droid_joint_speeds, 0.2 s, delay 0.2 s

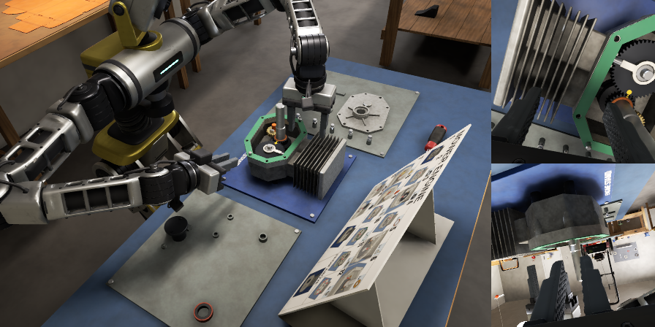R joints 95 83 -102 126 -32 38 109, 366 -144 958, 18 91 -38, -98 19 0, 16. L joints 116 11 -110 74 -60 85 -27, 484 29 964, -2 0 -100, -99 -11 2, 66. Torso joints 314. Base. Camera 770 -687 1577, -40 61 -68, 87 49 -7

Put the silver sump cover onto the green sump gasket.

[0.00, 0.00, 0.00, 0.00, 0.00, 0.00, 0.00, 0.85, 0.03, 0.42, -0.36, 0.05, 0.01, -0.19, 0.46, 0.40, -0.001, -0.002, 0.000, 0.00]
